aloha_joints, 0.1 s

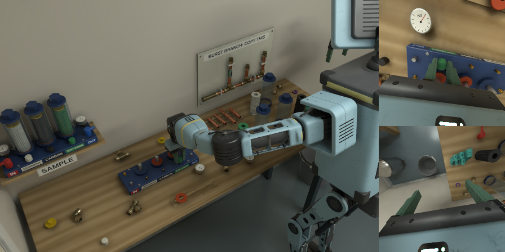R joints 109 65 -87 113 -81 99 -131, 402 -331 272, 0 1 -100, 0 100 1, 110. L joints 83 75 -91 77 89 -72 2, 413 589 61, -1 1 -100, 1 100 1, 23. Torso joints 506. Base. Camera -506 1095 1190, 64 -39 -67, -54 -84 -2
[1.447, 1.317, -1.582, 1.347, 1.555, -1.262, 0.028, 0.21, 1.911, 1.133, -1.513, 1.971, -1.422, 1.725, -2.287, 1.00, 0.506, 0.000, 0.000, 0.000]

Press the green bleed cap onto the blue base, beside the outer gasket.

[1.428, 1.312, -1.586, 1.342, 1.553, -1.239, 0.029, 0.00, 1.911, 1.133, -1.513, 1.971, -1.422, 1.725, -2.287, 1.00, 0.506, 0.000, 0.000, 0.000]
